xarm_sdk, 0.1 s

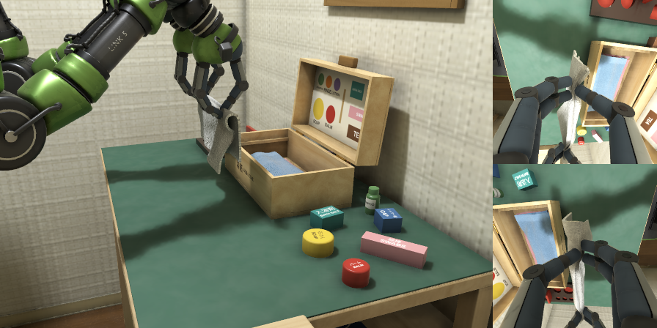R 536 -81 207, 10 1 -99, -99 0 -10, 0, tips 0 0 140, 12 16 145, -12 17 145. L 535 85 207, 10 0 -99, 99 1 10, 2, tips 0 8 141, 12 -12 144, -12 -10 144. Base. Camera 292 -875 397, 32 88 -34, 94 -34 0
right.set_servo_cartesian([536.2, -80.7, 206.7, -174.0, 0.5, -89.8])
right.set_gripper_position(0)
right.move_thumb(0.0, 0.1, 140.3)
right.move_index(11.5, 15.6, 144.7)
right.move_middle(-11.5, 16.9, 145.4)
left.set_servo_cartesian([535.5, 85.0, 207.3, 174.0, -0.1, 90.5])
left.set_gripper_position(15)
left.move_thumb(0.0, 8.4, 140.9)
left.move_index(11.5, -11.7, 144.4)
left.move_middle(-11.5, -10.2, 143.9)
base.move(0.0, 0.0, 0.0)

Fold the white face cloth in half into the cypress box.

right.set_servo_cartesian([536.2, -77.9, 207.0, -174.0, 0.2, -89.8])
right.move_thumb(0.0, 20.3, 126.8)
right.move_index(11.5, -3.0, 136.5)
right.move_middle(-11.5, -5.7, 136.0)
left.set_servo_cartesian([535.4, 88.3, 207.0, 174.0, 0.1, 90.5])
left.set_gripper_position(0)
left.move_thumb(0.0, -12.9, 128.5)
left.move_index(11.5, 8.0, 135.1)
left.move_middle(-11.5, 7.9, 134.9)
base.move(-0.2, -4.2, -0.1)
